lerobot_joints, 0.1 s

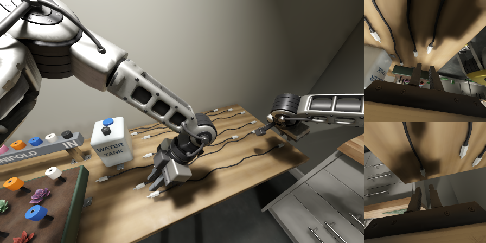R joints 106 58 -124 106 -122 86 -59, 471 -412 77, 23 -58 -78, 93 37 0, 20. L joints 114 -4 -125 104 -57 88 18, 288 82 77, -21 59 -78, -94 -34 0, 20. Torso joints 415. Base. Head 0 40. Camera 125 0 438, 77 0 -64, 0 -100 0
{"right_j1.pos": 106.5, "right_j2.pos": 57.7, "right_j3.pos": -124.5, "right_j4.pos": 105.8, "right_j5.pos": -121.8, "right_j6.pos": 86.4, "right_j7.pos": -58.6, "right_grip.pos": 18, "left_j1.pos": 113.5, "left_j2.pos": -3.6, "left_j3.pos": -125.3, "left_j4.pos": 104.1, "left_j5.pos": -56.8, "left_j6.pos": 87.6, "left_j7.pos": 17.6, "left_grip.pos": 18, "t1.pos": 415.0, "forward.pos": 0.0, "left.pos": 0.0, "turn_left.pos": 0.0, "pan.pos": 0.1, "tilt.pos": 40.1}

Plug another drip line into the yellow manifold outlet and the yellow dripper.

{"right_j1.pos": 104.0, "right_j2.pos": 58.3, "right_j3.pos": -124.1, "right_j4.pos": 104.6, "right_j5.pos": -124.9, "right_j6.pos": 84.8, "right_j7.pos": -59.2, "right_grip.pos": 18, "left_j1.pos": 111.7, "left_j2.pos": -5.2, "left_j3.pos": -126.2, "left_j4.pos": 103.0, "left_j5.pos": -57.1, "left_j6.pos": 87.1, "left_j7.pos": 18.5, "left_grip.pos": 18, "t1.pos": 415.2, "forward.pos": 0.0, "left.pos": 0.0, "turn_left.pos": 0.0, "pan.pos": 0.2, "tilt.pos": 40.1}
